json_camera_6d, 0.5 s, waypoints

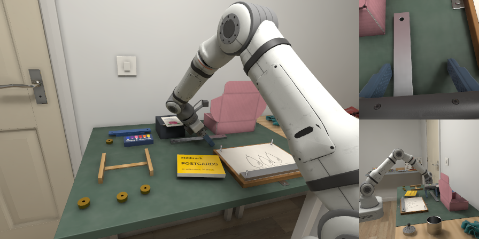R 120 85 803, 59 67 45, 28 35 -89, 86. Camera 376, 4 -93 -35
{"arm": {"position": [0.120, 0.085, 0.803], "rotation": [0.758, -0.652, -0.014, 0.285, 0.349, -0.893], "gripper": 0.086}}

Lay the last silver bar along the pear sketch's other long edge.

{"arm": {"position": [0.120, 0.085, 0.803], "rotation": [0.762, -0.648, -0.016, 0.284, 0.355, -0.891], "gripper": 0.028}}
